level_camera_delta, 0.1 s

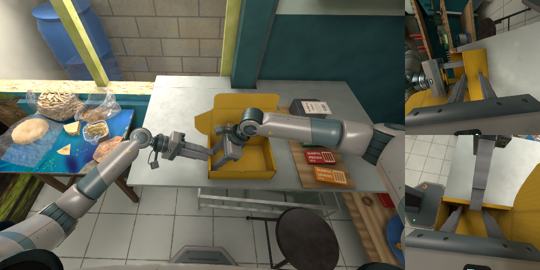R 46 679 379, -41 91 0, 0 0 100, 60. L 19 643 381, 90 43 0, -43 90 0, 36. Base. Head 2 53. Camera 703, 0 80 60, 100 0 0

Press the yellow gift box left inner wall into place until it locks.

R496498500500500502500 L506500499500500499498 B501498500 E501499
